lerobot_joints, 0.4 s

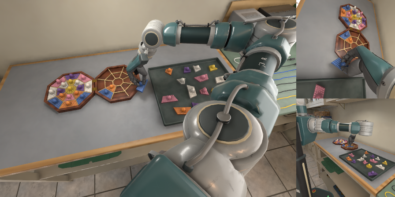R joints 72 89 -79 119 93 -63 -2, 392 -309 878, -29 -5 -95, 81 52 -27, 7, tips 15 34 124, 24 58 126, 6 54 125, -10 42 56, -22 42 51. Torso joints 636. Base. Head -46 57. Camera 100 -56 1344, 37 -39 -84, -72 -69 0
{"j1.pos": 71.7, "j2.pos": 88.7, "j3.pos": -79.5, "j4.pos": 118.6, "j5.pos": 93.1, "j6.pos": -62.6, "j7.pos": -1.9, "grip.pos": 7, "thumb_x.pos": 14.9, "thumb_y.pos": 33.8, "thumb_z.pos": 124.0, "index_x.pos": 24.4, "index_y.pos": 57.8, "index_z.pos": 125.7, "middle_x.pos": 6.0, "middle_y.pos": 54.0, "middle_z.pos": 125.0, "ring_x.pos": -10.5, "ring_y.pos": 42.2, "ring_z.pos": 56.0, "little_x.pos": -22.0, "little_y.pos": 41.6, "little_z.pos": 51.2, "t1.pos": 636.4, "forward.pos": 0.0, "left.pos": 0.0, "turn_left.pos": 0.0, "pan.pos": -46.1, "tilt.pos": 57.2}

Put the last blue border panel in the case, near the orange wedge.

{"j1.pos": 72.3, "j2.pos": 80.0, "j3.pos": -78.6, "j4.pos": 117.3, "j5.pos": 81.0, "j6.pos": -67.3, "j7.pos": 20.2, "grip.pos": 0, "thumb_x.pos": 16.8, "thumb_y.pos": 49.7, "thumb_z.pos": 118.4, "index_x.pos": 22.1, "index_y.pos": 47.5, "index_z.pos": 122.0, "middle_x.pos": 5.4, "middle_y.pos": 47.6, "middle_z.pos": 122.2, "ring_x.pos": -10.7, "ring_y.pos": 42.4, "ring_z.pos": 55.6, "little_x.pos": -21.4, "little_y.pos": 40.8, "little_z.pos": 51.5, "t1.pos": 636.4, "forward.pos": 0.0, "left.pos": 0.0, "turn_left.pos": 0.0, "pan.pos": -46.0, "tilt.pos": 57.2}
